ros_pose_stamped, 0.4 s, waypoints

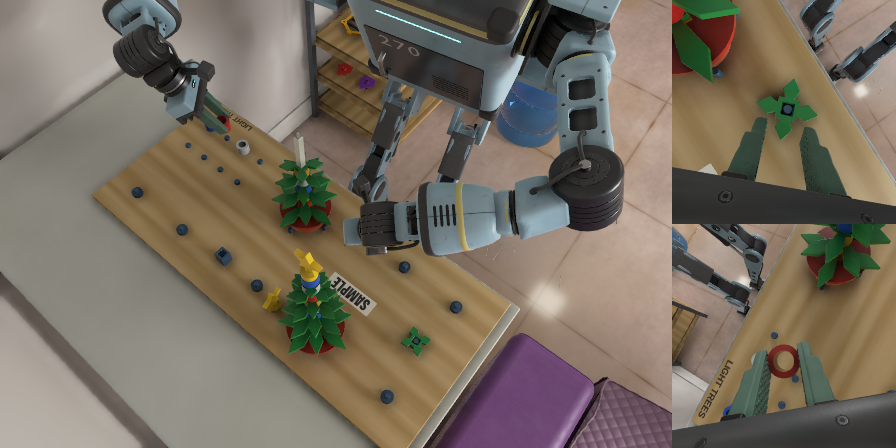R 425 -287 189, -25 43 -87, 87 49 -1, 27. L 444 66 67, -33 -26 -91, -58 81 -1, 33. Base. Camera 924 277 1007, -43 -26 -86, -51 86 -1
right_pose: {position: {x: 0.4253, y: -0.2872, z: 0.1890}, orientation: {x: -0.486, y: -0.835, z: -0.126, w: 0.224}}
right_gripper: {position: 0.0267}
left_pose: {position: {x: 0.4438, y: 0.0655, z: 0.0670}, orientation: {x: 0.299, y: -0.930, z: 0.073, w: 0.202}}
left_gripper: {position: 0.0332}
base: {forward: 0.0000, left: 0.0000, turn_left: 0.000}

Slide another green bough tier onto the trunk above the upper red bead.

right_pose: {position: {x: 0.4300, y: -0.1713, z: 0.2765}, orientation: {x: -0.663, y: -0.703, z: -0.174, w: 0.190}}
right_gripper: {position: 0.0162}
left_pose: {position: {x: 0.4439, y: 0.0655, z: 0.0669}, orientation: {x: 0.299, y: -0.930, z: 0.073, w: 0.202}}
